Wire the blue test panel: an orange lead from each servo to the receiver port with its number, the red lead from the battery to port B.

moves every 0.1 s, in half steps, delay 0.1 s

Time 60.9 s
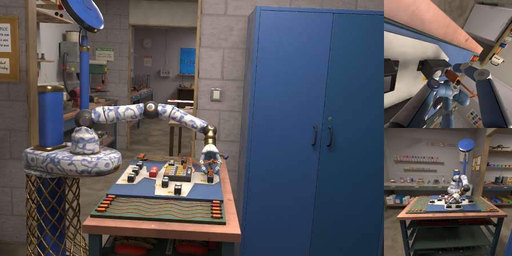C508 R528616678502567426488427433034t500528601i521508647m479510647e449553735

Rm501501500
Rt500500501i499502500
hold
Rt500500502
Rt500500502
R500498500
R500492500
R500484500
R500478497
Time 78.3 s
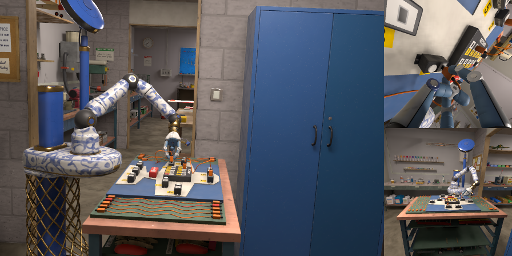C508 R479613732500571430493430429022t500528602i514502648m486503647e415519773

R500518500
R500522500
R498524501
R498520501
hold
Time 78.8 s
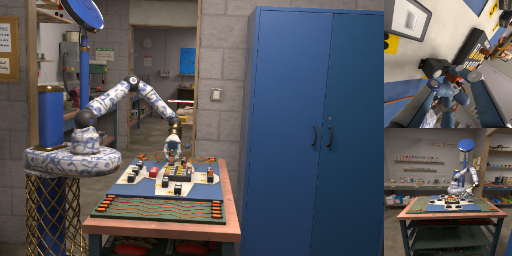C508 R479617732500571430493430429022t500528602i514503648m487506647e417521774

hold
R500502497
R500496497
R500496497
hold
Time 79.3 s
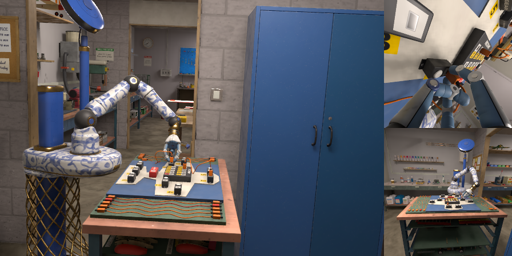C508 R479617732500571430494430429022t500528602i514503648m486505647e417521774

hold
Ri505503500m495503500
Rt500500499i506504499m494504499
Ri506504499m494504499
Ri507505500m493504500
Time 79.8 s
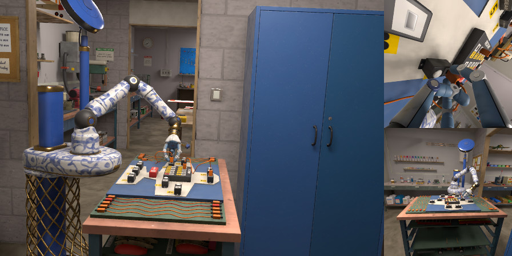C508 R479617732500571430494430429027t500528602i517505647m483507647e417521774

Ri503504501m497503501
Ri501504500m500502500
Rt500500501i499503500
Rm502501500
Rt500500501
Ri500501500
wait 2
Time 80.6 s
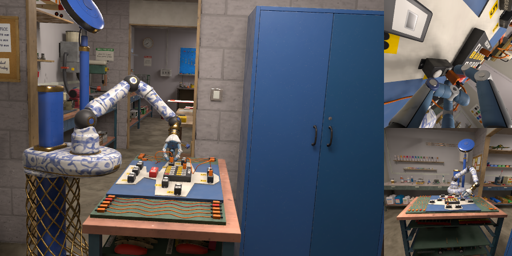C508 R479617732500571430494430429034t500529602i520511647m480511647e417521774

R500490500
R500482500
R499476496e497484487
R499476493
R501480492
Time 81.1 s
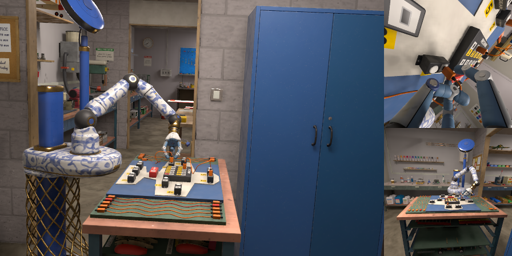C508 R479612731500571430494430429034t500529602i520511647m480511647e415518772

R501484494
R500490497
hold
hold
hold
Ri491495499m509495498
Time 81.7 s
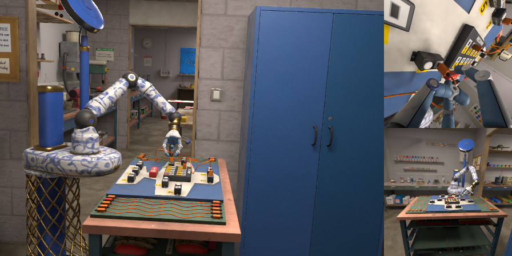C508 R479610731500571430494430429034t500529602i520511647m480511647e415516771

Ri486492493m514492493
Ri486492493m514492493
Ri486493492m513492492
Ri487493491m513493491
Ri487494491m513494491
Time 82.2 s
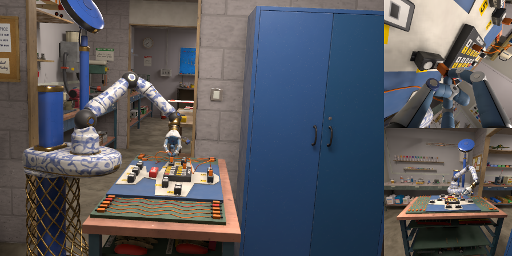C508 R479610731500571430494430429015t500528602i508503642m492503641e415516771

Ri487496492
Ri488498493m512497493
Rt500499497
R499502498
hold
hold
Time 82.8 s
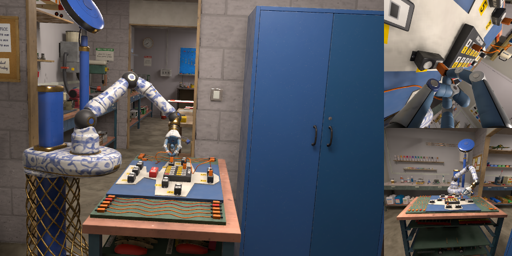C508 R479610731500571430494430429013t500528600i508501641m493501640e415516771

R500504497
R500508497
R500514500
R500518503
R500516503t500501503
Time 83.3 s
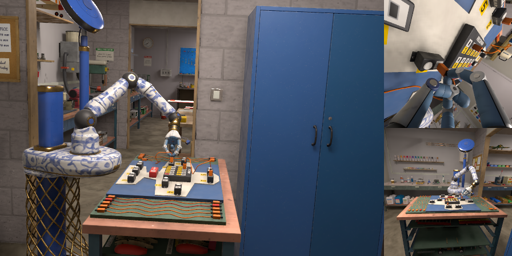C508 R479611731500571430493430429013t500527599i508503641m493503640e415517772

R500510500t500501502
Rt500500499
Ri488495493
Rm512494493
R500504500
R500502500
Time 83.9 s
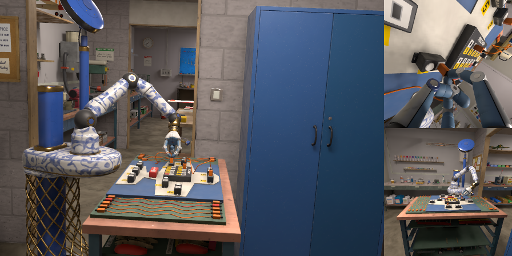C508 R479611731500571430493430429014t500528599i508504641m493504640e415517772

R502502499
hold
hold
Rt500501503i505503500m495503502
Ri506504499m494504499
Rt500500499i506504499m494504499
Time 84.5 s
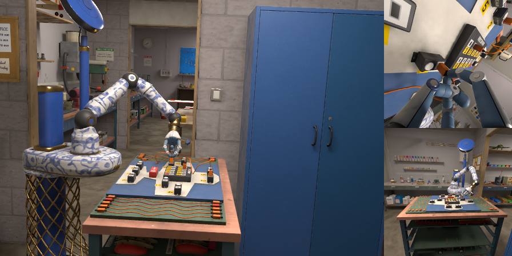C508 R479611731500571430493430429014t500528600i509503641m492503641e415517772

Rt500499498i506504499m493503499
Ri510506503m489507504
Ri506505505m493505505
Ri502502504m497503504
Rt500500501i499501503m500501503
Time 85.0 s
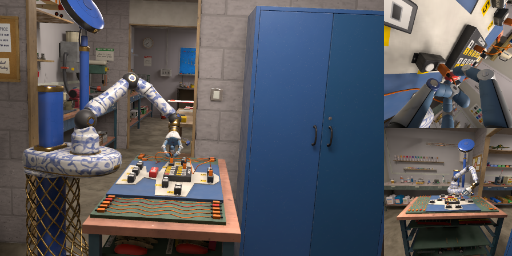C508 R479612731500571430494430429032t500527599i520510642m481510643e415517772

Rt500501501i500500502m500501502
Rt500501502i500501502m500501502
Rt500501502
hold
R500498500t500500501
R500496503
R499490506
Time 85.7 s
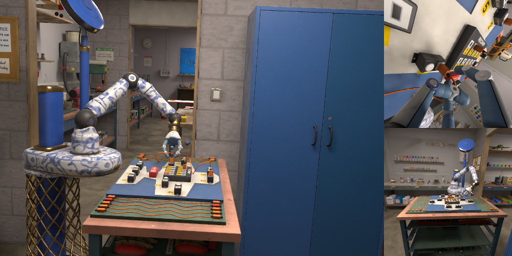C508 R479611731500571430494430429034t500529602i520512646m480512647e415517772

R499480511
R500468516
R499454521501498504500
R496444527503496510500
R491442533506492521500
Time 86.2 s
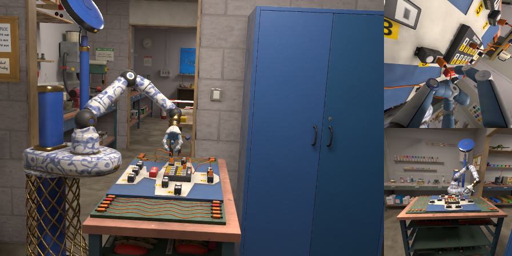C508 R479602736499572431497431428034t500528602i520512646m480512647e412513770

R486446537510486528500
R483456539515480537500
R477468544518476547500
R472482548523472554500
R469492551527468555500
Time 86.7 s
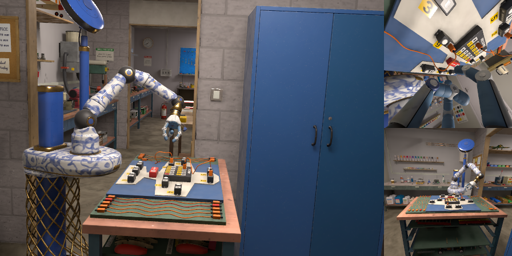C508 R474592746486578438529444423033t500528602i520512646m480512647e412509765

R469500551530468556500
R469506551531468555500
R471514550534466552500
R469520548537466549500
R470526545539468548500
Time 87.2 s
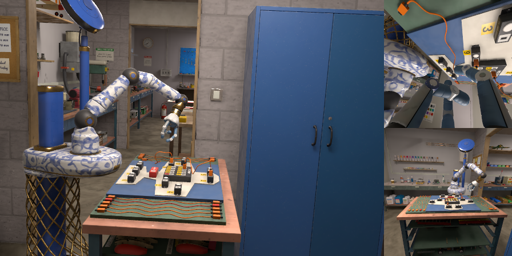C508 R465593760465581453570490430033t500528602i519512646m480512647e417511762

R471532544542468549500
R473534543543468547500
R473536543545468543500
R473538543547470542500
R473538543548472541500
